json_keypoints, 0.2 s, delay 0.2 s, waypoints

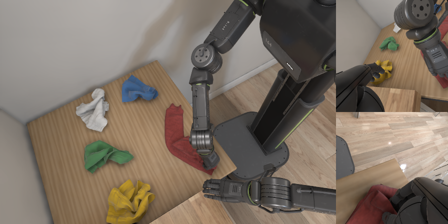R 439 129 852, 18 -33 -93, -44 81 -38, 0, tips 15 37 102, 18 50 106, 3 49 105, -10 45 102, -23 47 91. L 460 295 1011, 0 0 -100, -78 62 0, 81, tips 13 31 89, 18 -110 90, 3 -110 91, -10 -111 88, -26 -104 71. Base. Camera 627 375 1802, -11 -48 -87, -92 38 -9
{"right": {"points": [417.7, 168.8, 963.1, 443.9, 120.6, 855.9, 434.8, 137.2, 848.2], "thumb": [15.4, 36.6, 102.0], "index": [17.9, 50.5, 105.6], "middle": [3.3, 48.8, 104.6], "ring": [-10.3, 45.3, 101.7], "little": [-23.2, 46.5, 91.4]}, "left": {"points": [459.6, 295.2, 1131.2, 420.5, 326.5, 1011.1, 499.5, 264.2, 1011.3], "thumb": [12.6, 30.9, 89.0], "index": [17.8, -109.9, 89.7], "middle": [3.2, -110.4, 90.7], "ring": [-10.5, -110.6, 87.7], "little": [-25.7, -104.1, 71.3]}, "base": [0.0, 0.0, 0.000]}

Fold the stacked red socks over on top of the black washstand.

{"right": {"points": [416.9, 168.7, 964.1, 446.9, 114.7, 859.6, 430.7, 144.7, 845.9], "thumb": [12.1, 23.6, 104.8], "index": [17.9, 52.5, 104.6], "middle": [3.3, 54.0, 105.7], "ring": [-10.3, 53.3, 101.7], "little": [-23.2, 55.2, 91.4]}, "left": {"points": [459.5, 294.5, 1130.6, 420.5, 325.9, 1010.5, 499.4, 263.5, 1010.7], "thumb": [12.8, 31.0, 89.4], "index": [17.8, -110.4, 89.3], "middle": [3.3, -109.6, 91.5], "ring": [-10.4, -110.6, 87.6], "little": [-25.8, -105.3, 69.8]}, "base": [-0.4, -0.2, 0.000]}
